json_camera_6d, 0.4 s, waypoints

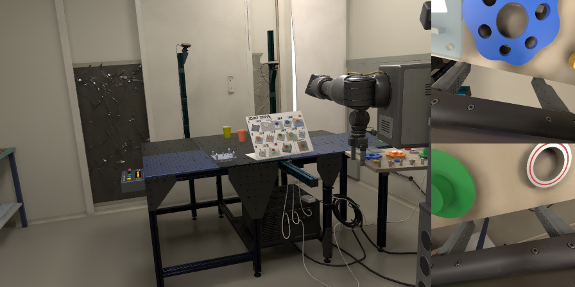R 1067 58 1696, 9 97 20, 0 -20 98, 101. L 698 83 1703, 5 98 20, 0 20 -98, 102. Base. Camera 574, -7 -98 -20
{"right": {"position": [1.067, 0.058, 1.696], "rotation": [-0.996, 0.088, 0.020, 0.001, -0.204, 0.979], "gripper": 0.101}, "left": {"position": [0.698, 0.083, 1.703], "rotation": [0.999, -0.047, -0.011, -0.001, 0.201, -0.980], "gripper": 0.102}, "base": [0.000, 0.000, 0.000]}

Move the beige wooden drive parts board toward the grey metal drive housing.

{"right": {"position": [1.046, 0.053, 1.698], "rotation": [-0.999, 0.037, 0.009, 0.001, -0.206, 0.979], "gripper": 0.101}, "left": {"position": [0.718, 0.075, 1.702], "rotation": [0.995, -0.103, -0.014, 0.008, 0.210, -0.978], "gripper": 0.102}, "base": [-0.042, 0.000, 0.002]}
